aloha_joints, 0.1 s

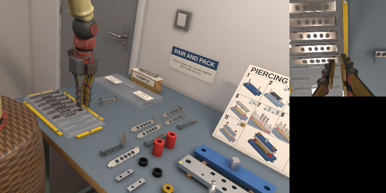R joints -14 -1 44 112 1 22 102, 421 96 42, 3 1 -100, 100 2 3, 13. Torso joints 243. Base. Camera -69 -593 485, 70 57 -42, 68 -72 16
[-0.237, -0.013, 0.776, 1.953, 0.010, 0.391, 1.781, 0.10, 0.243, 0.000, 0.000, 0.000]

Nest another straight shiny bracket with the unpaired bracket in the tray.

[-0.209, -0.024, 0.738, 1.939, 0.011, 0.456, 1.751, 0.10, 0.243, 0.000, 0.000, 0.000]
